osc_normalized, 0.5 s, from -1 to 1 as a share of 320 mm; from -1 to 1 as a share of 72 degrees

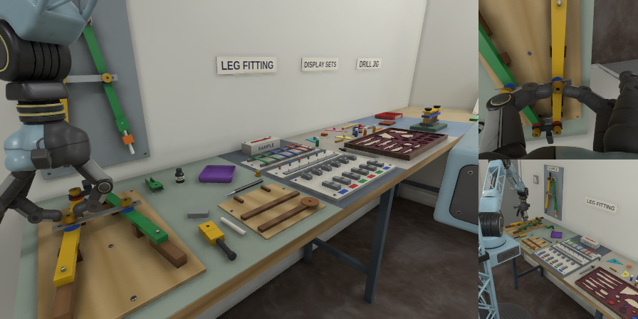R 650 505 62, 1 4 -100, 27 96 4, 16, tips 0 -22 157, 30 114 165, 0 18 160, -30 114 165. Camera 140 532 297, 71 -63 -33, -67 -74 -4

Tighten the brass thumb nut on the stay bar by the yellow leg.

[0.001, -0.002, 0.000, 0.002, 0.007, -0.697, 0.98, 0.000, 0.000, 0.000, 0.000, -0.003, 0.003, 0.000, 0.000, 0.000, 0.000, 0.000, 0.000]
